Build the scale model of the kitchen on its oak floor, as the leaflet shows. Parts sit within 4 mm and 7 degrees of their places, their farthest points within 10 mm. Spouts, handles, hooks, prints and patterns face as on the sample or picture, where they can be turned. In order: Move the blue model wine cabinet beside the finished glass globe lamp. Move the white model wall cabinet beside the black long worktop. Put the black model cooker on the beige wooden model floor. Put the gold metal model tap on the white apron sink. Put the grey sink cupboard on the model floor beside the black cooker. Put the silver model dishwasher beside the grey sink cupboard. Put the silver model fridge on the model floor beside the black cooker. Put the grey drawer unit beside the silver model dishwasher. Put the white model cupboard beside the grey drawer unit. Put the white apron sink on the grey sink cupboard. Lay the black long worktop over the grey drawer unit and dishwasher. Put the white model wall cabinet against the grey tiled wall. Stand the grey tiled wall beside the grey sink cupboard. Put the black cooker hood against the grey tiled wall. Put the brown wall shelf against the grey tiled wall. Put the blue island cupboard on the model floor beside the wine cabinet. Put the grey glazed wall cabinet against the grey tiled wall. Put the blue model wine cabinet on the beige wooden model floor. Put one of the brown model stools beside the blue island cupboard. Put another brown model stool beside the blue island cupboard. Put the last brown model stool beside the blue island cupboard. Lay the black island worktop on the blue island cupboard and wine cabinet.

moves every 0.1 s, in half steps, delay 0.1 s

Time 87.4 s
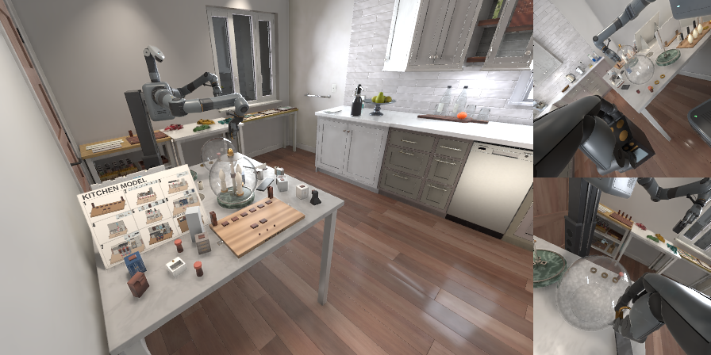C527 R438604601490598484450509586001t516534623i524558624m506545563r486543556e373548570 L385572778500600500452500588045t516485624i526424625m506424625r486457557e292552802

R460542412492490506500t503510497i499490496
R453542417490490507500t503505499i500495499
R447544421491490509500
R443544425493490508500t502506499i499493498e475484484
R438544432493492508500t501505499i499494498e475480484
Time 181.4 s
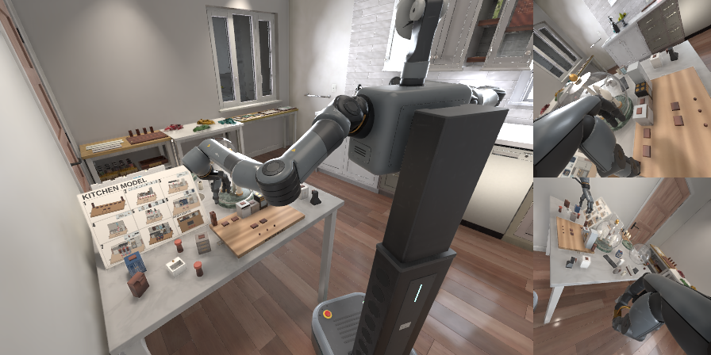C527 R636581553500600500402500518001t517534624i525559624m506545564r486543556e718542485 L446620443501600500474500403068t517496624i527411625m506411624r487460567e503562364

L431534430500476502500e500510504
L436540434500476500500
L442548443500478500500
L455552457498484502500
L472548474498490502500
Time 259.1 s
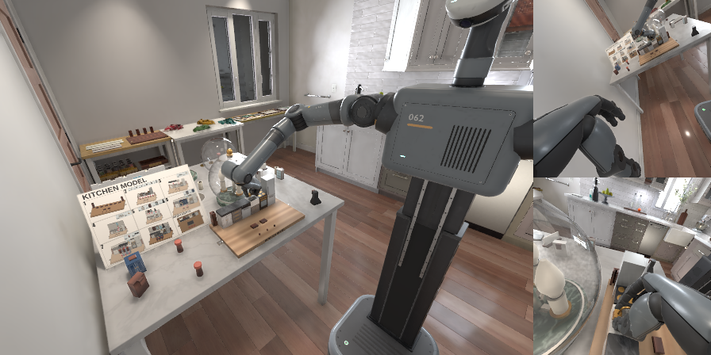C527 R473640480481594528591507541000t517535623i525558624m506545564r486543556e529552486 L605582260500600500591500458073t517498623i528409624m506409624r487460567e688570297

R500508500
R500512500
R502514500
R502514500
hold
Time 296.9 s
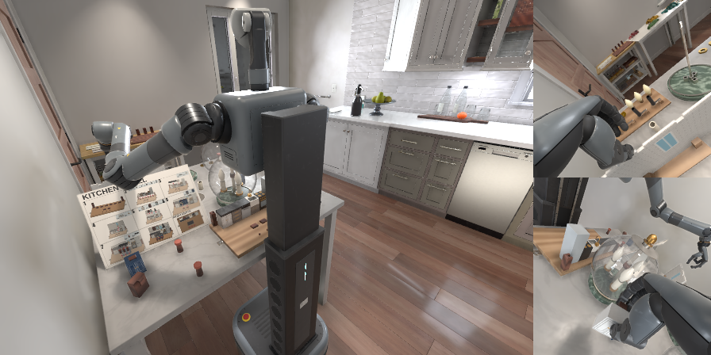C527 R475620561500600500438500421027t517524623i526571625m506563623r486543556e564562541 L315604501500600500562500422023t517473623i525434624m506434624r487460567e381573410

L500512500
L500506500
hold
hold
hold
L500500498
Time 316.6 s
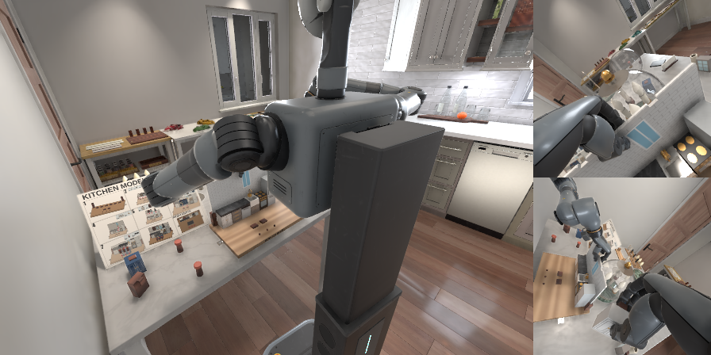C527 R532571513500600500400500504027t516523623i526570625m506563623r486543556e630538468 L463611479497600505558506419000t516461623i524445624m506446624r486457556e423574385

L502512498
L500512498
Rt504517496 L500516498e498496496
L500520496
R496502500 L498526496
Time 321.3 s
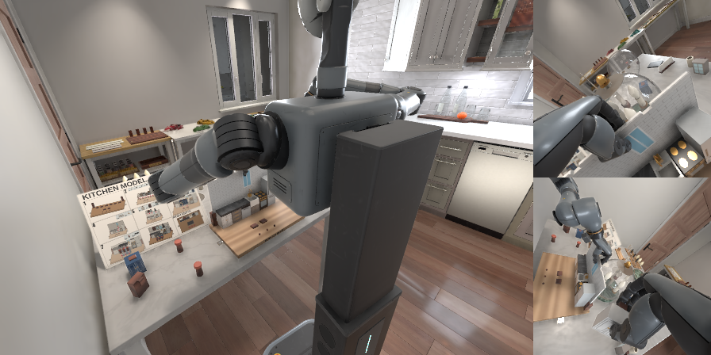C527 R532571514500600500400500504027t517523623i526570625m506563623r486543556e630538468 L467611482497600503558504419003t516464624i524444625m506444625r487460566e425574390

Lt503480493i499510496m500507496r500500498
Lt504468486i499515493m500512492r500500497
Lt505466483i499517492m500514491
Li498518492m500515492r500500497
Lm500515492r500500497
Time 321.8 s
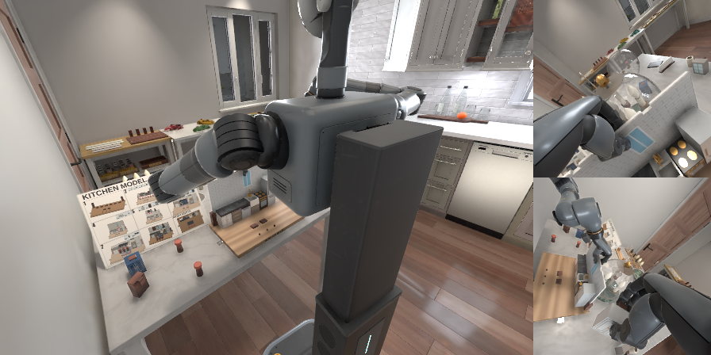C527 R532571514500600500400500504027t517523623i526570625m506563623r486543556e630538468 L468611482498600503558504419000t516462623i524445625m506446624r487460564e425575390

Lr500500497
Lt505468484r500500497
hold
L500502500i498519491r500499497
L500508500
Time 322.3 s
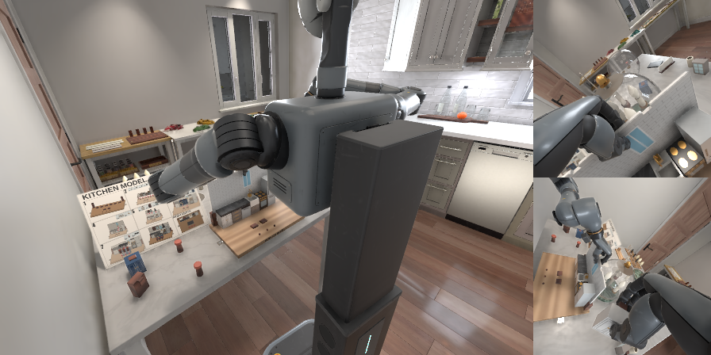C527 R532571514500600500400500504027t517523623i526570625m506563623r486543556e630538468 L468611482497600503558504419000t516462623i524445625m506446624r487460559e425575390

L500514500
L502518502r500499499
L504522502
L504528502
L504534502e502504500
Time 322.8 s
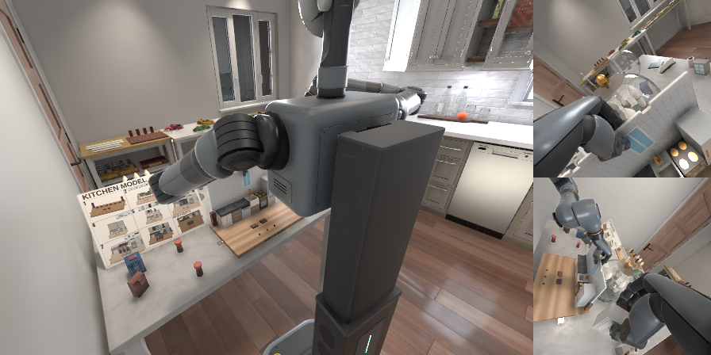C527 R532571513500600500400500504027t517523623i526570625m506563623r486543556e630537468 L467611482497600505558506419000t516462623i524445625m506446624r487458557e425575390

L504538504
L506540504
R501502508 L506538502
L504534502
L500530500
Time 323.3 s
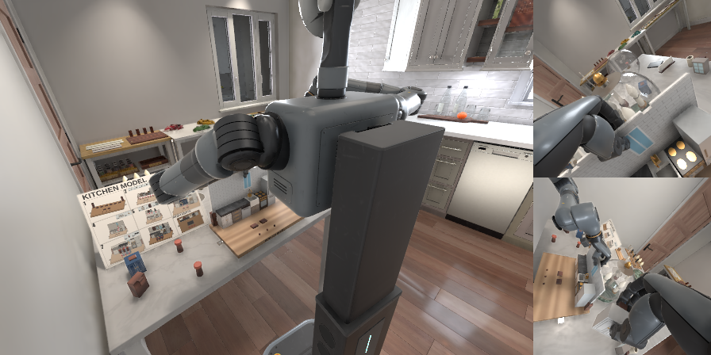C527 R532571513500600500400500504027t517523623i526570625m506563623r486543556e630538468 L468614482497600505558506419000t516461623i524445625m506446624r487458557e425575390

hold
hold
L498532498
L498536498
R496502504 L498538496
L496540496
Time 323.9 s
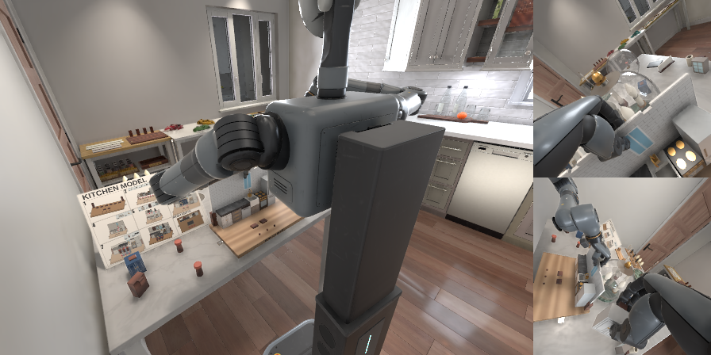C527 R533571513500600500400500504027t517523623i526570625m506563623r486543556e630538468 L468615482497600505558506419000t516461623i524445625m506446624r487458557e426576390

L494542496
L494542494
hold
hold
L492530495
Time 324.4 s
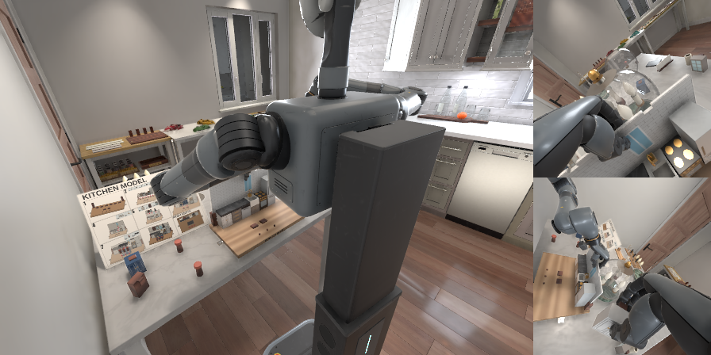C527 R533571513500600500400500504027t517523623i526570625m506563623r486543556e630538468 L469617483497600505557506418000t516461623i524445625m506446624r487458557e426577389

hold
R494500504
L492532495
L492536495
R496502502 L492538495
L492538495
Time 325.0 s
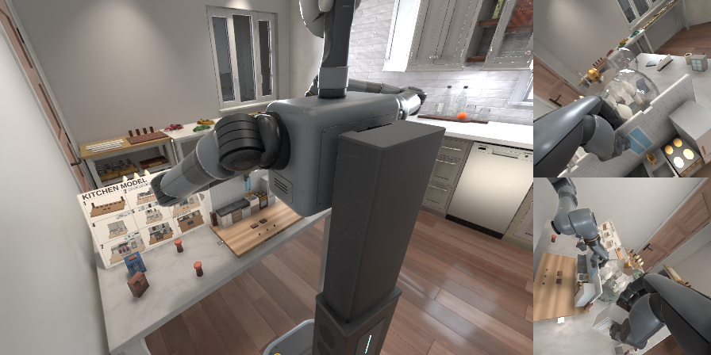C527 R533571514500600500400500504027t517523623i526570625m506563623r486543556e630538468 L468618483497600505558506418000t516461623i524445625m506446624r487458557e426577389

hold
hold
hold
L492534495
L492538493
L492540493
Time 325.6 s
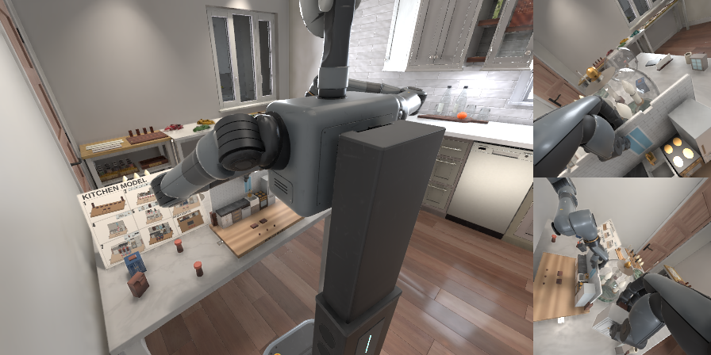C527 R533571513500600500400500504027t517523623i526570625m506563623r486543556e630538468 L468619482497600505558506418000t516461623i524445625m506446624r487458557e426577388

L490542493
hold
hold
hold
L492542493
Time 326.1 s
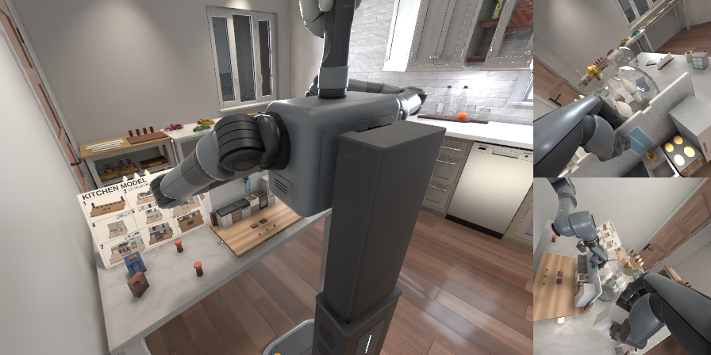C527 R533571513500600500400500504027t517523623i526570625m506563623r486543556e630538468 L468620482497600506558506419000t516461623i524445625m506446624r487458557e426578387

L489544491
L490544493
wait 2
L492544493
L492546493
hold
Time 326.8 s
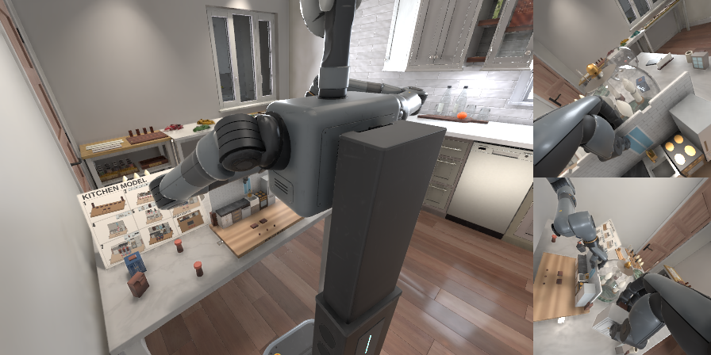C527 R533571513499600500400499504027t517523623i526570625m506563623r486543556e630538468 L467621482497600506558507418000t516461623i524445625m506446624r487458557e426578387

hold
L496526496496500500500t502483493i499510496m500508496e498500498
L500506498498500500500t500501500i500501500m500501500e498496500
L498504500500500500500i500499500m500499500e500498498
Lt500501500i500499500m500499500
Lt500501500i500498500m500498500
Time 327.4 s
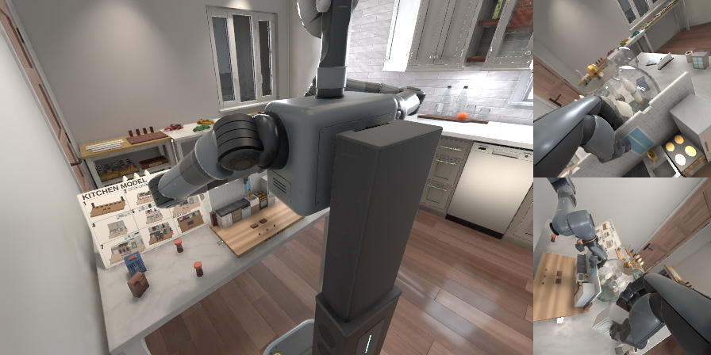C527 R532571514500600500400500504027t517523623i526570625m506563623r486543556e630538468 L467621482497600506557507418003t516464623i524444625m506445624r487458557e425577387

Lt500502500i500497500m500497500
Lt500507500i501492500m500492500r500501504
L500498500t500506500i501493499m500492500r500502506
L500478500m500495500r500502506
L500452500t501501500i500499500r500500505
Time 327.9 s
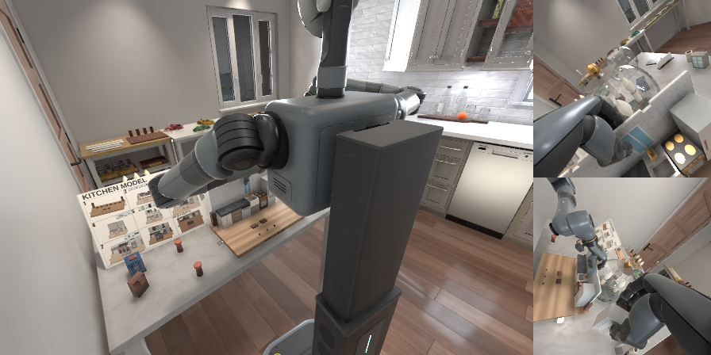C527 R532571514500600500400500504027t517523623i526570625m506563623r486543556e630537468 L467621481497600506557507418017t516470623i525436624m506436624r487460561e425577387

L500432500r500500504
R498500496 L496418500
R485502485500506500500 L476414500e478464505
R466506472500512502500 L454416497r500500501e472456494
R445510461500516502500 L433428492498502498500
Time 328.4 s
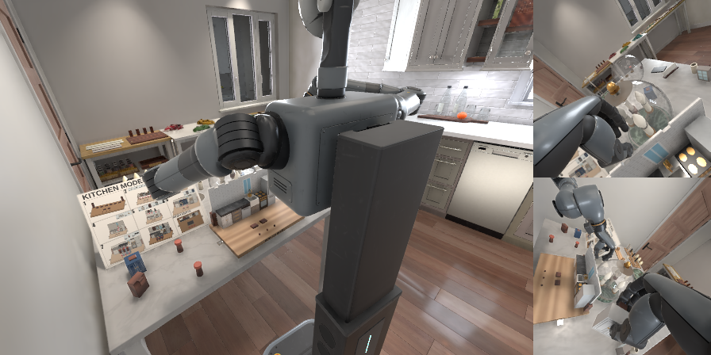C527 R530571512500600500400500507027t517523623i526570625m506563623r486543556e630538468 L464600482497600506557507418018t517470623i525436625m506436624r487460566e422571389

R431514452500520500500 L417440487
R421516447502524500500t502511498i499489497m499500500 L409452482498504500500
R414516445502526502500t502513498i499488497m500499500 L408460476
R414516445500526502500t502515497i499487497m500498500 L408468468498502500500e474460430
R414518445500526502500t503518496m500497499 L411472459498504500500e477456421
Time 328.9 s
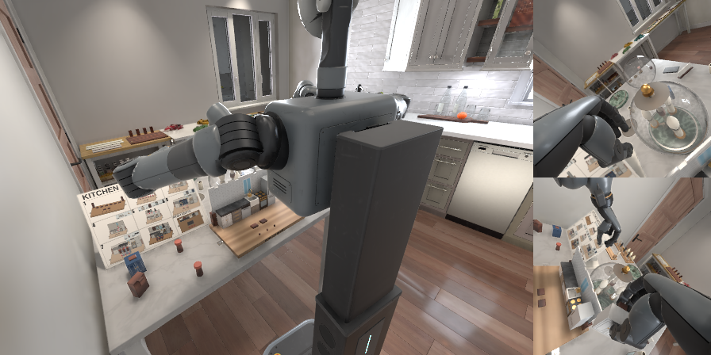C527 R512575500500600500403500526028t517523624i526570625m506563623r486543556e622543475 L443587477498600505556505417018t517470623i525436625m506436624r487460567e414561376

R414518443500526502500 L415476449498504500500e483454413
R414518443500526502500 L416478441
R414520443500526502500 L422482433498502498500
R414520445500526502500 L429484428498504498500
R419520447500524502500 L439488424498504500500
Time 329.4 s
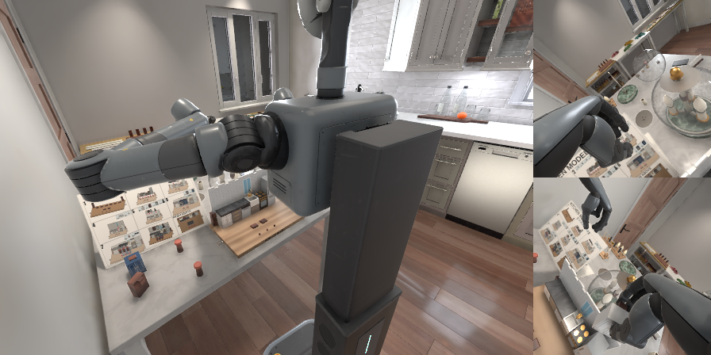C527 R486581483499600500414499551027t517523624i526570625m506563623r486543556e598556485 L418580461499600503553503415018t517470623i525436625m506436624r487460567e410547353

R425520451500522502500 L449490423
R441518458500518502500 L466492436498502500500e536396428
R456514469500514502500 L483496453498504500500e527448456
R465512478500512500500 L490500463e516514463
R467512480500512500500t502515497 L484500461498500500500e512552461
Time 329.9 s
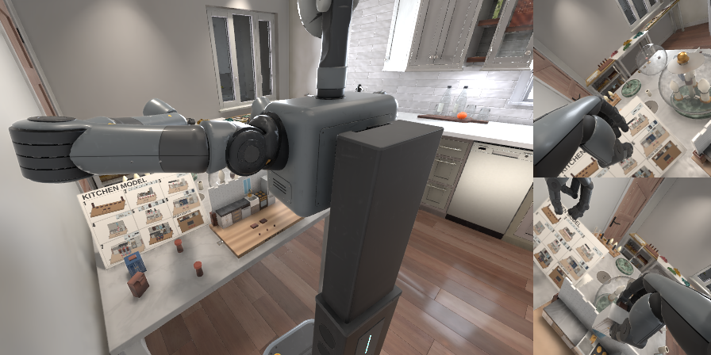C527 R469586471498600501424498565027t517523624i526570625m506563623r486543556e573562487 L407578443499600502550502414018t517470623i525436625m506436624r487460567e418526331

R458516475500512502500t502511498i499489498m500499500 L477500453498500500500
R437524462500516502500 L476504435498502498500
R423534451500522500500t502512498e406508470 L479512427
R423544447500524500500t502514497i499488497e405508462 L486518441498500500500
R431552452500520502500t503516497m500497499e421514457 L492520464
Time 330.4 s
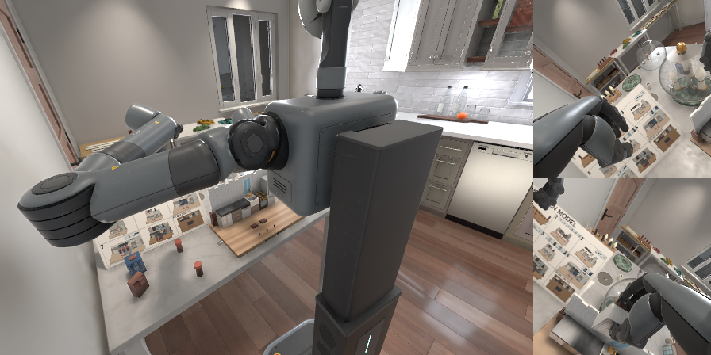C527 R453593461499600501436498577028t517523624i526570625m506563624r486543556e554564482 L402580428500600501549501413018t517470623i525436625m506436624r487460567e424545318

R448560467500516502500t503518496i499487496m500497498e445518461 L497512488
R467560482498510502500
R486550493498504502500i499486496 L504500504
R496536498
R500520500t502514497i499488497m500499500
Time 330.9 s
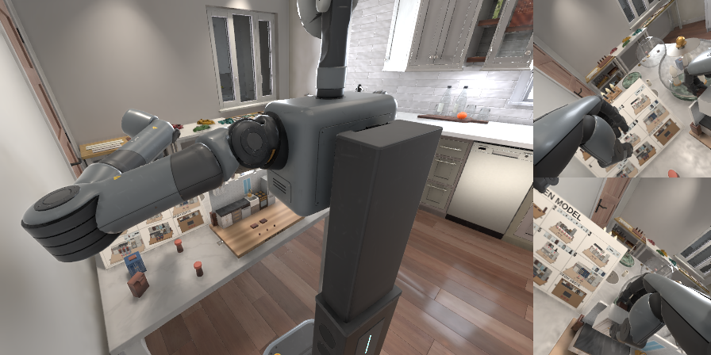C527 R443607455498600501445498583027t517523624i526570625m506563623r486543556e540568472 L402582425500600500549500413018t517470623i525436625m506436624r487460567e427549315

R502506500500500500500t502512497i499489497
R502502500
R500500500m500499500
Rt503512498
hold
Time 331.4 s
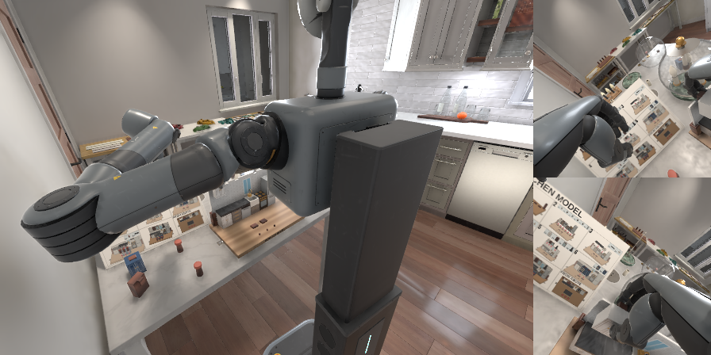C527 R443609455498600501445498583028t516522623i526570625m506563623r486543556e541569472 L402582425500600500549500413018t517470623i525436625m506436624r487460567e427549315

hold
Ri499490498m500503500
hold
Rm500504500
Rm500504499
